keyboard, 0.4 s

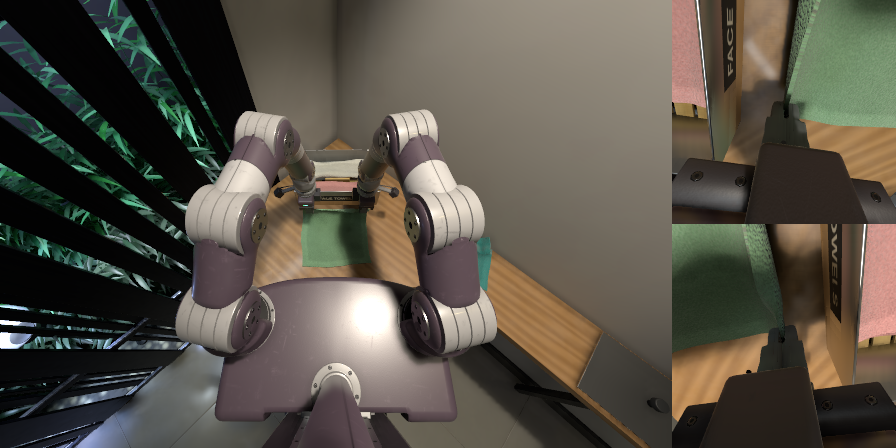R 100 795 466, 0 100 0, 0 0 100, 5. L -97 794 464, 1 100 0, -1 0 -100, 3. Base. Head 0 63. Camera 1657, 0 89 45, 100 0 0

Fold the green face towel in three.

R> f2 w2 x5 L> f2 w3 x1
